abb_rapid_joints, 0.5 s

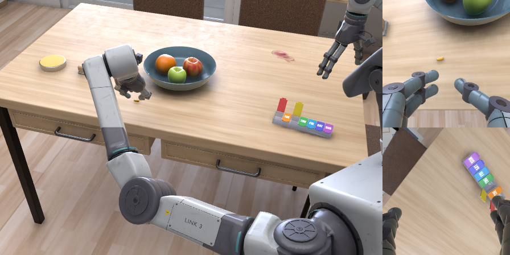R joints 136 57 -79 92 -79 116 128, 611 -295 932, 0 0 -100, 0 100 0, 126, tips 0 -75 146, 12 74 147, -12 74 147. L joints 102 32 -36 57 -117 85 -132, 900 264 832, 46 -30 -84, -75 -64 -19, 22, tips 0 20 146, 12 -19 147, -12 -19 147. Torso joints 24. Camera -82 651 1575, 66 -40 -64, -50 -87 3
T_ROB_R: MoveAbsJ [136.1,57.4,-78.7,92.0,-78.7,115.5,128.1], vmax, fine, tool0;
T_ROB_R: g_MoveTo 126.1;
T_ROB_R: Set_thumb [0.0,-74.9,145.6];
T_ROB_R: Set_index [11.5,73.6,146.7];
T_ROB_R: Set_middle [-11.5,73.6,146.7];
T_ROB_L: MoveAbsJ [101.5,32.0,-35.8,57.3,-117.0,85.2,-131.8], vmax, fine, tool0;
T_ROB_L: g_MoveTo 22.1;
T_ROB_L: Set_thumb [0.0,20.4,145.6];
T_ROB_L: Set_index [11.5,-18.9,146.6];
T_ROB_L: Set_middle [-11.5,-18.9,146.6];
Set_torso [24.3];

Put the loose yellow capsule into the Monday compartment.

T_ROB_R: MoveAbsJ [136.1,57.5,-78.7,92.1,-78.7,115.5,128.2], vmax, fine, tool0;
T_ROB_L: MoveAbsJ [109.0,19.8,-37.9,32.7,-120.4,76.3,-140.9], vmax, fine, tool0;
T_ROB_L: g_MoveTo 22.6;
T_ROB_L: Set_thumb [0.0,20.5,145.7];
T_ROB_L: Set_index [11.5,-18.7,146.3];
T_ROB_L: Set_middle [-11.5,-18.7,146.3];
